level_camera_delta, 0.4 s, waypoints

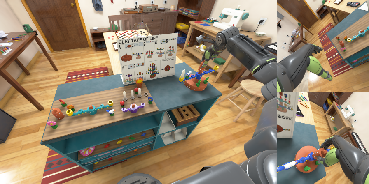R 414 362 613, 2 100 1, 36 -2 93, 28, tips 17 24 124, 23 67 125, 6 67 125, -11 43 56, -22 42 51. L -486 268 138, -1 100 1, 30 1 -95, 96, tips 15 12 123, 21 -106 124, 4 -106 125, -13 -107 122, -28 -104 102. Base. Camera 534, 0 71 71, 100 0 0

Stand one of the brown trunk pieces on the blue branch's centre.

R500509500500500500485t500518496i499491498m500492497r500500500l500500500 L500500500500500500500
